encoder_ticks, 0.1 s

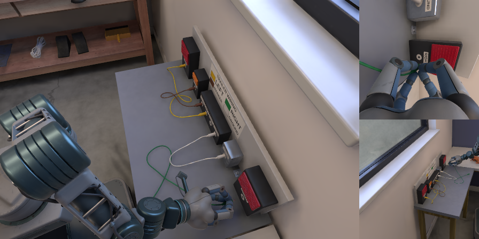R joints -39 108 51 105 -50 -11 -9, 597 -253 884, 85 -13 -50, 24 -75 61, 7, tips 0 -18 157, 11 0 153, 0 9 153, -18 0 156. Torso joints 590. Base. Camera 410 -312 1556, 23 49 -84, 91 -41 0
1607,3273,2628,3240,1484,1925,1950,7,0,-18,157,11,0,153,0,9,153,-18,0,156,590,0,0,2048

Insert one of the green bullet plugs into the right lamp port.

1625,3230,2639,3212,1494,1921,1975,0,0,-6,151,2,0,148,0,2,149,-2,0,148,589,0,0,2048
